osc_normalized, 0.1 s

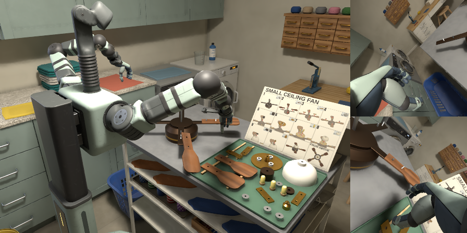R 568 -266 126, 2 -3 -100, 93 38 0, 57, tips 13 4 105, 20 74 105, 5 74 105, -8 34 55. L 425 330 283, 0 0 -100, -99 -17 0, 48, tips 13 -9 104, 17 -70 106, 4 -70 105, -10 -71 103. Base. Camera -383 -919 712, 63 66 -42, 72 -69 -1

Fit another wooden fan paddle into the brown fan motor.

[-0.086, -0.113, -0.028, 0.006, 0.003, -0.089, -0.43, 0.000, 0.000, 0.000, 0.000, 0.000, 0.000, 0.000, 0.000, 0.000, 0.000, 0.000, 0.000, 0.000, 0.000, 0.000, 0.000, 0.000, 0.000, -0.20, 0.000, 0.000, 0.000, 0.000, 0.000, 0.000, 0.000, 0.000, 0.000, 0.000, 0.000, 0.000, 0.000, 0.000, 0.000]
